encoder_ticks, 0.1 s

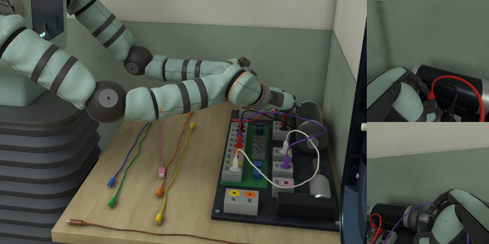R joints 55 10 -23 54 59 -46 57, 666 23 999, 7 77 -63, 99 -10 -1, 11, tips 15 22 91, 15 56 92, 5 36 62. L joints 37 12 -7 62 10 -43 93, 687 203 910, 54 -51 -67, -70 -71 -3, 3, tips 15 -26 91, 15 -46 92, 6 -38 52. Torso joints 331. Base. Camera 615 -1199 1484, -15 90 -40, 99 16 1
2678,2158,1783,2660,2716,1519,2700,11,15,22,91,15,56,92,5,36,62,2474,2187,1966,2751,2157,1562,3103,3,15,-26,91,15,-46,92,6,-38,52,331,0,0,2048

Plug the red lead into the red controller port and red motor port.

2678,2158,1783,2660,2716,1519,2700,11,15,22,91,15,57,92,5,36,62,2473,2185,1965,2739,2148,1578,3103,0,16,-37,86,17,-37,86,6,-38,52,331,0,0,2048
